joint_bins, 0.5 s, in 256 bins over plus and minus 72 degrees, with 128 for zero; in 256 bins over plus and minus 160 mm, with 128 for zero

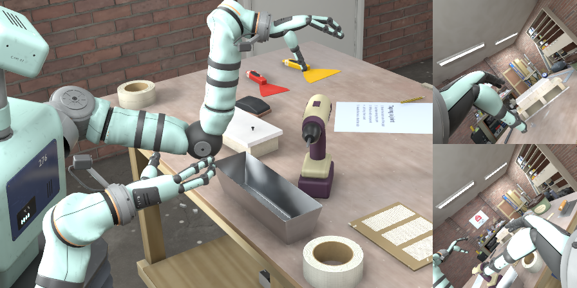R joints 44 39 -5 138 62 -65 133, 448 -72 332, 14 99 8, 99 -15 3, 81, tips 13 -10 103, 18 89 104, 3 90 105. L joints 71 27 21 103 43 -111 44, 621 339 378, 68 2 -74, -72 -20 -66, 81, tips 13 10 103, 18 -89 104, 3 -89 105. Torso joints 231. Camera 777 -922 823, -27 85 -46, 96 26 -7

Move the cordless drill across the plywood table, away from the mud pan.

128 128 128 128 128 128 128 255 128 128 128 128 128 128 128 128 128 135 133 116 110 133 117 111 255 128 128 128 128 128 128 128 128 128 128
